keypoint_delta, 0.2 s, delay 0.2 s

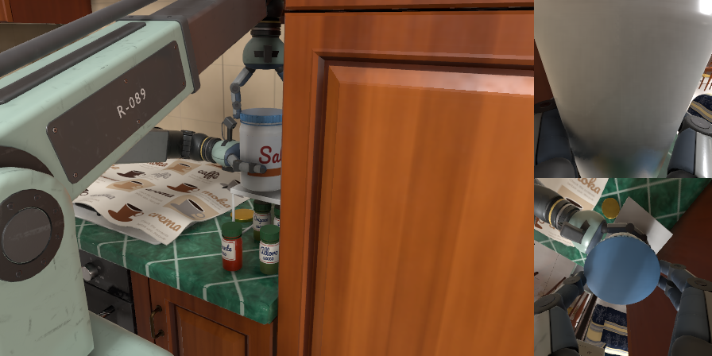R -3 160 852, 0 100 -1, 99 0 12, 94, tips 0 -58 146, 12 53 147, -12 53 147. L 16 267 838, 85 1 -52, -52 -1 -85, 84, tips 0 52 145, 12 -50 146, -12 -50 146. Camera 461, 0 34 94, 100 -1 0

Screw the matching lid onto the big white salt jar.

R500503499533501572466500429t500528499i500480499m500477499 L500497499510503517490502486t500478499i500520499m500522499
